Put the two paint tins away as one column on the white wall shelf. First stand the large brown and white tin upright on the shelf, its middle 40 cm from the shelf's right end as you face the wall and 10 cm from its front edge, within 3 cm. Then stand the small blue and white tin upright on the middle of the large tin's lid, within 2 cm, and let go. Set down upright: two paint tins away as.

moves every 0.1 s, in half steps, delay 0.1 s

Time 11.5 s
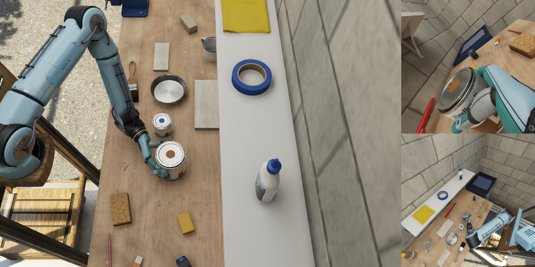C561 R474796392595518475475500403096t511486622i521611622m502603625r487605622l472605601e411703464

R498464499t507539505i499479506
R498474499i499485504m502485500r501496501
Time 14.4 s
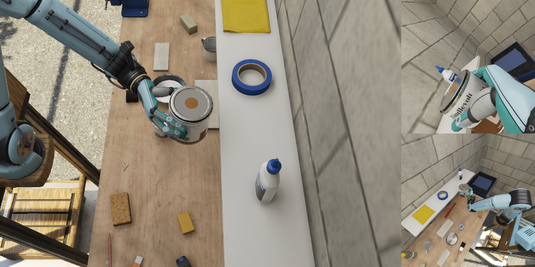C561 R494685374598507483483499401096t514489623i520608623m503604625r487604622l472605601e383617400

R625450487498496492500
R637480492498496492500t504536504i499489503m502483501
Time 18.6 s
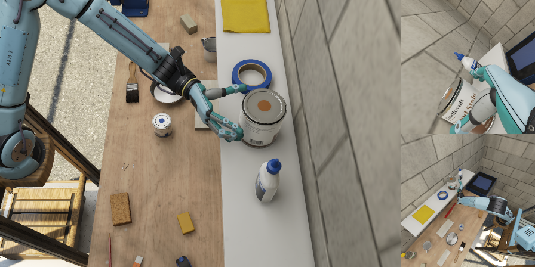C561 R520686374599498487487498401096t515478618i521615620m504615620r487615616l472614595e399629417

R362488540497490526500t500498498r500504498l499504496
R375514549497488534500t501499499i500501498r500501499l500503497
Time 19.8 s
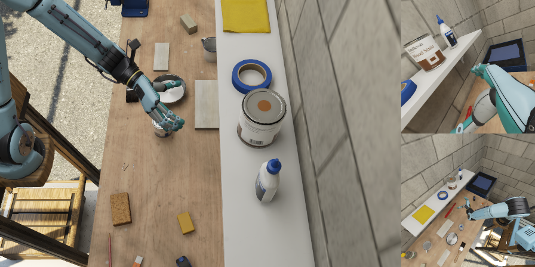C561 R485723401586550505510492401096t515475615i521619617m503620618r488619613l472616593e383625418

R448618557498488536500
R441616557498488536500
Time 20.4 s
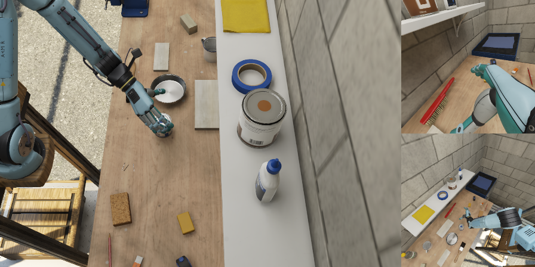C561 R471752415568572511522494403096t515475615i521619617m503620618r488619613l472616593e385635432

R429606556497486534500
R430604554497486534500
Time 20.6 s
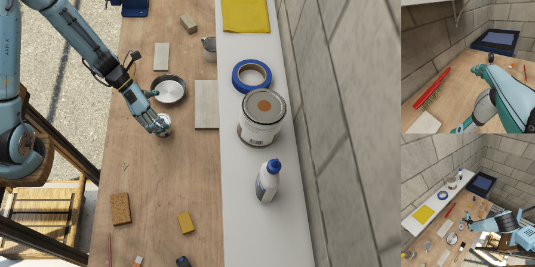C561 R465761420561578513525496403096t515475615i521619617m503620618r488619613l472616593e386638436

R433598551497488532500
R445580541498490528500
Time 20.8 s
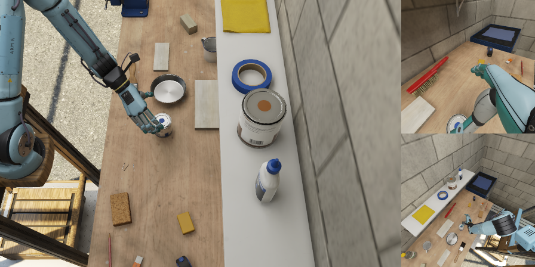C561 R460770425553583514530498404096t515475615i521619617m503620618r488619613l472616593e387642440

R459560531498492521500e510528526
R474534518e504518515
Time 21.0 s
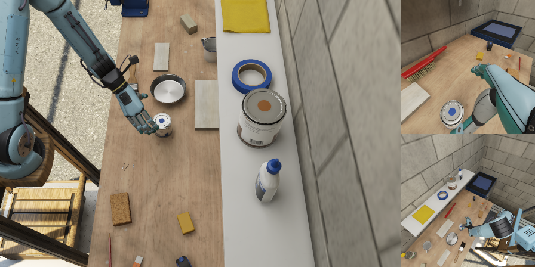C561 R455777428546587515532499405096t515475615i521619617m503620618r488619613l472616593e389644442

hold
R494504502
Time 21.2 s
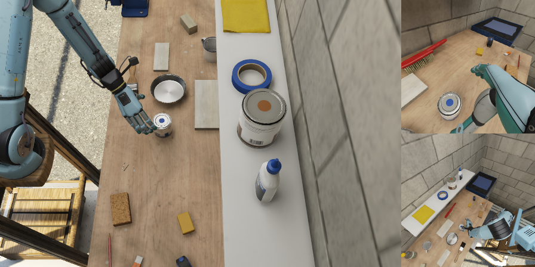C561 R453779430543589515533500406096t515475615i521619617m503620618r488619613l472616593e388645443

hold
hold
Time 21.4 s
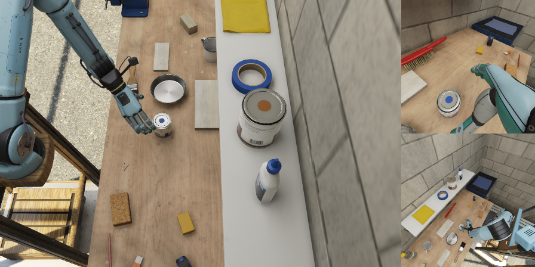C561 R453780430543589515534500406096t515475615i521619617m503620618r488619613l472616593e389645443

hold
hold
R501500498
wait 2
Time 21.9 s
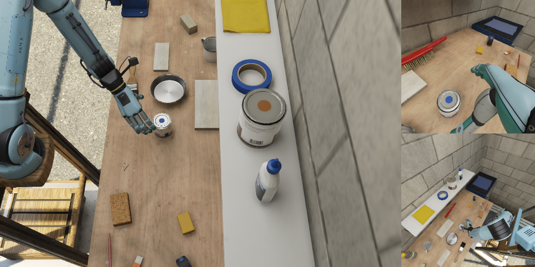C561 R453780430543589515534500406096t515475615i521619617m503620618r488619613l472616593e389646443

hold
hold
R507514502t500503502i500495503m501495503r500498502l500496503
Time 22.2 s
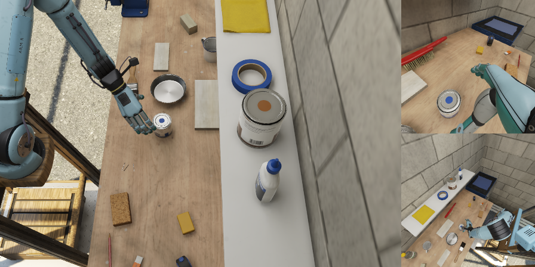C561 R453780430543589515534500406096t515475615i521619617m503620618r488619613l472616593e389646443

R516534506t500507504i500492505m501492505r500494504l500493506
R529564513t500510506i500489506m500489506r500491506l500491507
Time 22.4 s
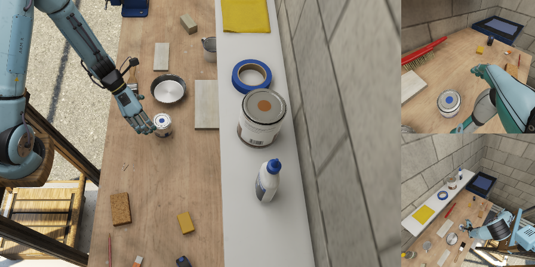C561 R454782430543589515534500406096t515477617i521614619m504615620r488617615l472611598e390648445

R538586516t500510506i500489506m500489505r500490506l500492505
R542594517i500495503m500495503r500489504l500493504e531598564
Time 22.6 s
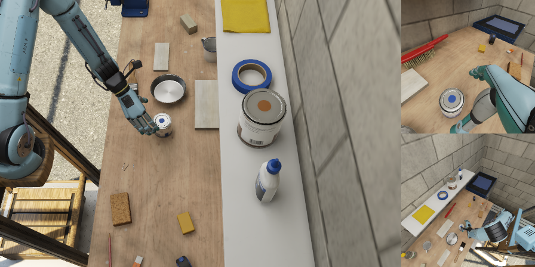C561 R457788431543589515533500406096t515484621i521607623m504608624r488611620l472606601e392654449

R539586514t500506502i500496501m500496501r500495502e526594555
R530568510t500502501i499500500m500501500r500496501l500499501
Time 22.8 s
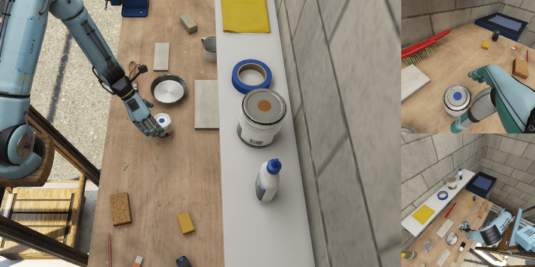C561 R460796433543589515533500406096t515488623i521605624m504606625r488605621l472602603e395662454

R523550506t500508502i500497501m500498500
R516536506t500499500i500498501m500498500l500503498
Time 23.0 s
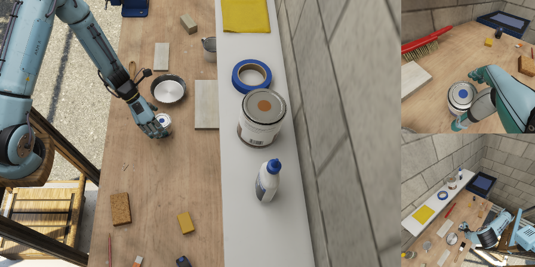C561 R462801434543589515533500406096t515490624i521605625m504606625r488604622l472602603e396667457

R514528504t500501500m500497500l500501500
R507518504m500498500l500499500
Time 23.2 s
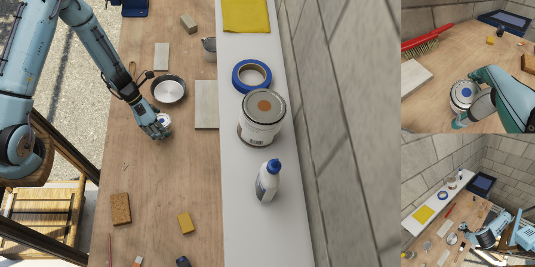C561 R464803434543589515533500406096t515490624i521603625m504604625r488603622l472603603e397670458

hold
R500502500
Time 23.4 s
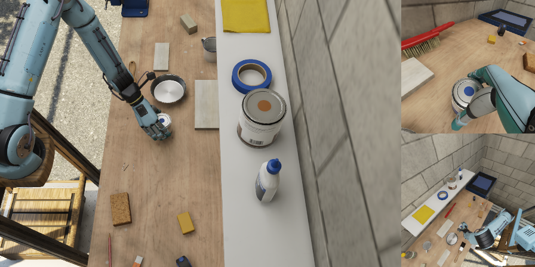C561 R464804434543589515533500406096t515491624i521602625m504603625r488603622l472602603e398671458

Rl500498501
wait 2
Rt500504501i500498500m500496500r500497500l500504498
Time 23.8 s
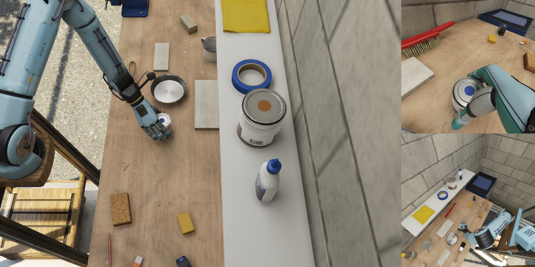C561 R464805434543589515534500406096t515491624i521602625m504603625r488603622l472600604e398671458

Rt500505501i500497500m500495500r500496500l500503499
Ri500496500m500495500r500496500
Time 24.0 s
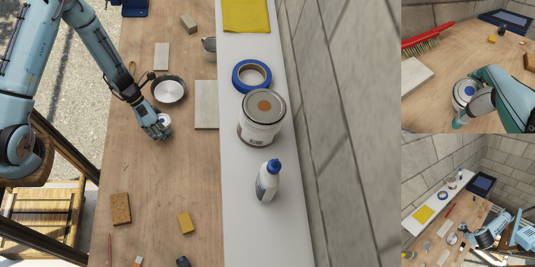C561 R464805434543589515534500406090t515495625i521600626m504599625r488600622l472603603e398671458

Ri500496500m500495500r500496500
Rt500502500i500496500m500495500r500496500l500498501
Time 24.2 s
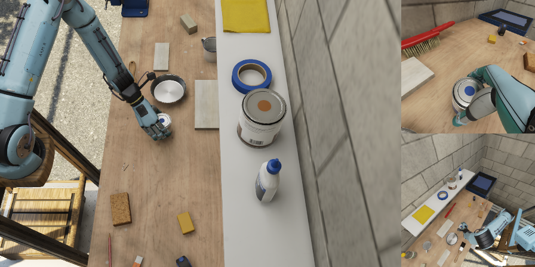C561 R464805434543589515534500406085t515496625i521597626m504597625r488598622l472603603e398671458

Rt500503500i500496500m500495501r500496500l500497502
Rt500503500i500496500m500495501r500496500
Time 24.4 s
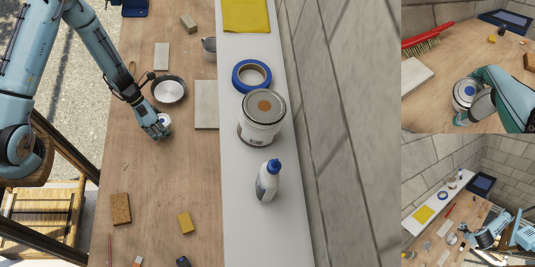C561 R464805434543589515534500406081t515498625i521594626m504593625r488595622l472601604e398671458

Rt500503500i500496500m500495500r500496500l499500500
Rt500503500i500496500m500495500r500496500l500498501
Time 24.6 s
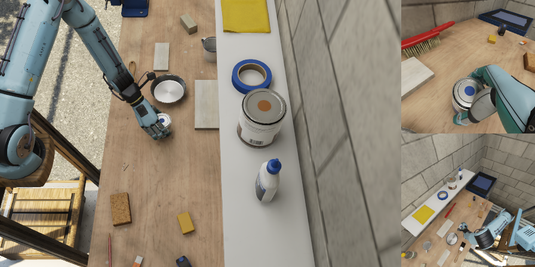C561 R464805434543589515534500406075t515500625i521591626m504590626r488592622l472599605e398671458

Ri500496500m500495500r500496500l500496502
Rt500502500i500496500m500501500r500496500l500495502
Rt500502500i500496500r500496500l500496502
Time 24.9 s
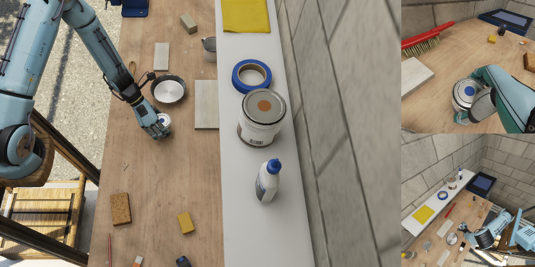C561 R464805434543589515534500406071t515502625i521589626m504588626r488590622l472596606e398671458

Rt500502500i500496500r500495500l500497501
Rt500502500i500501500r500495500l500496501
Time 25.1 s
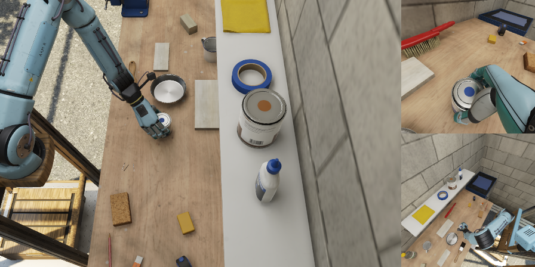C561 R464805434543589515534500406070t515503625i521587626m504590626r488587622l472594607e398671458

Rt500502500i500501500r500495500l500494502
Rr500495500l500492501
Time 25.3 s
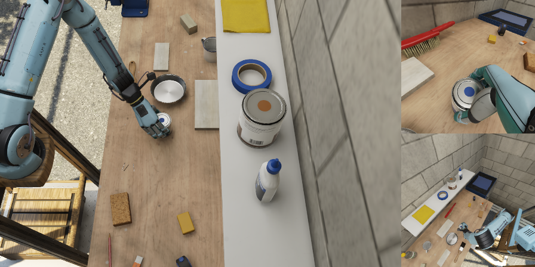C561 R464805434543589515534500406069t515504625i521587626m504590626r488584622l473591608e398671458

Rt500498500r500501500l500496501
Rt501510500i500494500m500497500l500499500
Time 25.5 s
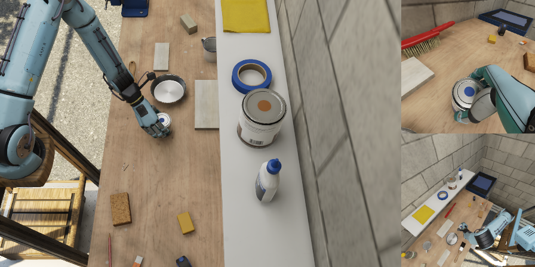C561 R464805434543589515534500406069t515505625i521588626m504590626r488582622l473585610e398671458

Rt501523498i500488499m500493499r500501500
Rt502532496i500484499m500491499r500497500
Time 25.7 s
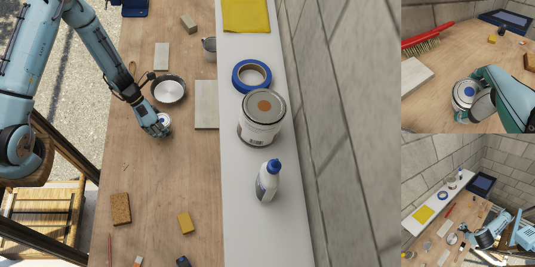C561 R464805434543589515534500406066t515506625i521586626m504589626r488584622l472586609e398671458

Ri499484499r500496499
R499494498t502531495i499480498m500489499r500495499l500497500
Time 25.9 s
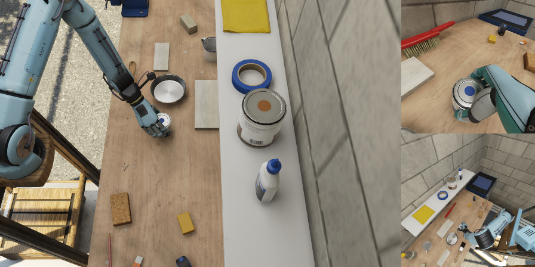C561 R464805434543589515534500406064t515508625i521586625m504588625r488583622l472586609e398671458

R499486498
R499474498t501531495
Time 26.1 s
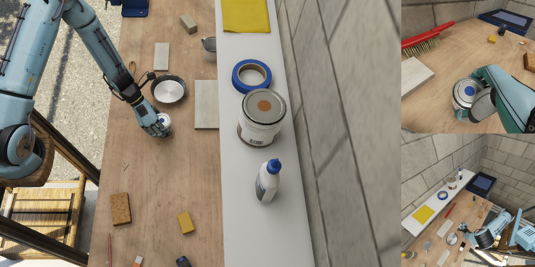C561 R464804434543589515534500406063t516508625i521586625m504588625r487583621l473583610e398671458

R498454499
R498432499
